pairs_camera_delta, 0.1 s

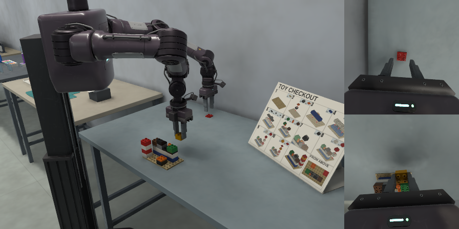R 35 85 1287, 7 93 37, 71 22 -67, 30. L 204 -37 1690, 7 93 37, -65 32 -68, 44. Base. Camera 658, -7 -93 -37

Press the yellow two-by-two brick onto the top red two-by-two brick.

R: position x=-46 y=-18 z=-7 rotation rx=-0.2 ry=+0.4 rz=+0.0 grip=-30 | L: position x=+0 y=+0 z=+0 | base forward=+0 left=+0 turn_left=+0.0
